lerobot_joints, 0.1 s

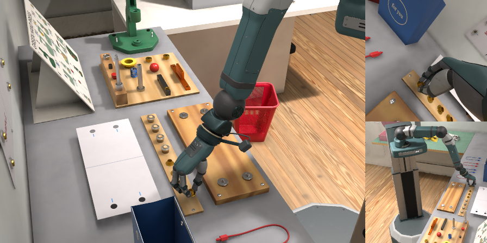R joints -64 81 80 -18 0, 306 552 21, 0 0 -100, 43 90 0, 9, tips 15 33 125, 24 56 125, 6 58 126. Torso joints 872. Base. Camera -135 1216 811, 46 -66 -59, -82 -57 0
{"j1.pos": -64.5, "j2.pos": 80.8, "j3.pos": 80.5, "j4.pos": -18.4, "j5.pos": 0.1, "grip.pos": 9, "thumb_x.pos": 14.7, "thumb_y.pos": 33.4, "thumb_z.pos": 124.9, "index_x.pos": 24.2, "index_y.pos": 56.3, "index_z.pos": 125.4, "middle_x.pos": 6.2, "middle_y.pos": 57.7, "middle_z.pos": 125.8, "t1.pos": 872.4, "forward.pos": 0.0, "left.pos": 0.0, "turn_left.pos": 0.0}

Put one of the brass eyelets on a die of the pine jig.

{"j1.pos": -64.8, "j2.pos": 74.3, "j3.pos": 90.3, "j4.pos": -21.6, "j5.pos": 0.2, "grip.pos": 0, "thumb_x.pos": 15.7, "thumb_y.pos": 40.5, "thumb_z.pos": 123.2, "index_x.pos": 23.7, "index_y.pos": 53.6, "index_z.pos": 124.7, "middle_x.pos": 6.1, "middle_y.pos": 55.0, "middle_z.pos": 124.5, "t1.pos": 872.4, "forward.pos": 0.0, "left.pos": 0.0, "turn_left.pos": 0.0}
